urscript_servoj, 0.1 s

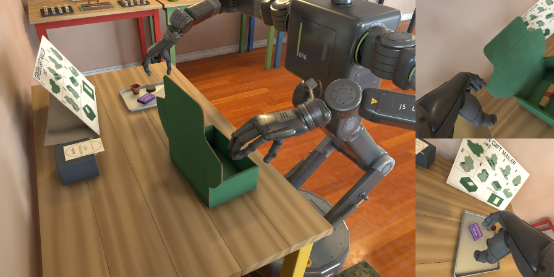R joints 72 86 -75 113 56 -64 59, 443 -458 925, -1 0 -100, 92 -40 -1, 62, tips 14 9 124, 24 85 125, 6 86 125, -10 40 66, -21 39 60. L joints 85 82 -83 133 46 -42 51, 451 246 1010, 37 -14 -92, -86 31 -40, 73, tips 15 -3 124, 21 -91 126, 4 -91 125, -13 -91 122, -27 -92 108. Torso joints 279. Base. Camera 783 714 1463, -35 -73 -59, -90 43 -1
servoj([1.2551, 1.5048, -1.3067, 1.9749, 0.9687, -1.1092, 1.0346]) # right
rq_move(91) # right
set_thumb([0.014, 0.009, 0.124]) # right
set_index([0.024, 0.085, 0.125]) # right
set_middle([0.006, 0.086, 0.125]) # right
set_ring([-0.010, 0.040, 0.066]) # right
set_little([-0.021, 0.039, 0.060]) # right
servoj([1.4765, 1.4312, -1.4539, 2.3282, 0.7965, -0.7249, 0.8950]) # left
rq_move(61) # left
set_thumb([0.015, -0.003, 0.124]) # left
set_index([0.021, -0.091, 0.126]) # left
set_middle([0.004, -0.091, 0.125]) # left
set_ring([-0.013, -0.091, 0.122]) # left
set_little([-0.027, -0.092, 0.108]) # left
set_torso([0.279])
set_base([0.000, 0.000, 0.0000])

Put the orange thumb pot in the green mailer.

servoj([1.2228, 1.4684, -1.3173, 1.8299, 0.9614, -1.0287, 0.9932]) # right
rq_move(92) # right
set_thumb([0.015, 0.009, 0.124]) # right
set_ring([-0.010, 0.040, 0.065]) # right
set_little([-0.021, 0.039, 0.059]) # right
rq_move(62) # left
set_middle([0.004, -0.090, 0.125]) # left
set_ring([-0.013, -0.091, 0.121]) # left
